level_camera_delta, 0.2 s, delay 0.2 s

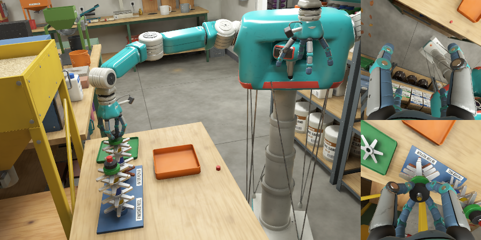R -282 529 959, 1 100 -1, -16 -1 -99, 31, tips 0 -25 123, 21 0 123, 0 20 123, -24 0 122. L 350 293 892, 0 100 0, -98 0 17, 126, tips 0 73 123, 73 0 123, 0 -73 123, -73 0 123. Base. Camera 1597, -4 46 89, 100 8 0

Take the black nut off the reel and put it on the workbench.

R497497503500406501485t500516493i474500486m500477487r522500490 L500500501 B500500500
